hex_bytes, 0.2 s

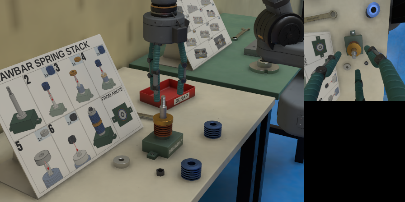R 29 460 1081, 0 100 -1, 99 0 12, 72. Camera 631, 0 41 91, 100 0 0

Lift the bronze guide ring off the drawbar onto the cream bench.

8088059D2800800800708
